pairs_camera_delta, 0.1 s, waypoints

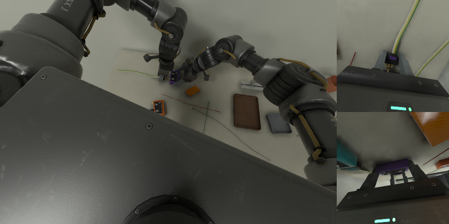R 47 -190 681, -66 20 73, -12 92 -36, 79. L -40 -194 684, -21 34 92, 10 -93 36, 34. Base. Head 25 69. Camera 1383, 0 -36 -93

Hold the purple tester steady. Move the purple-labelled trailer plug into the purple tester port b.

R: position x=+1 y=+0 z=+0 rotation rx=+0.2 ry=-0.4 rz=-0.5 grip=-10 | L: position x=+7 y=+13 z=-5 rotation rx=-0.1 ry=+0.0 rz=+0.0 grip=-34 | base forward=+0 left=+0 turn_left=+0.0 | head pan=-0.3 tilt=-0.1
